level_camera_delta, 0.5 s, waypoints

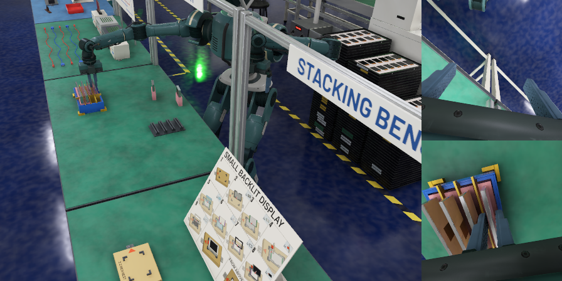R -606 883 1865, -1 100 0, 92 1 39, 14. L 189 729 1527, 0 100 0, 84 0 -55, 110. Base. Camera 960, 0 55 83, 100 0 0

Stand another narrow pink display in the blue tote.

R509464499501499499500 L500500500499500500500 B500500500
